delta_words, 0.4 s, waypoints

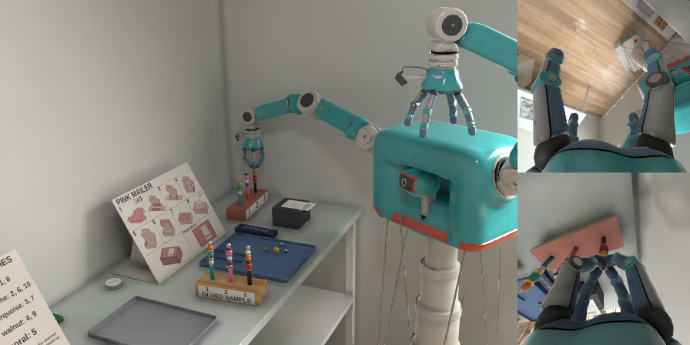R -50 726 2311, 0 100 1, 100 0 4, 10, tips 0 -11 123, 11 0 123, 0 12 123, -12 0 123. L 377 314 1231, -1 100 0, -75 -1 67, 126, tips 0 73 123, 73 0 123, 0 -73 123, -73 0 123. Base. Camera 1713, -1 31 95, 100 4 0

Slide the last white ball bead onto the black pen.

R left 1 down 8 close 10t500510495i487500492m498486492r515500492 L right 0 B500500500
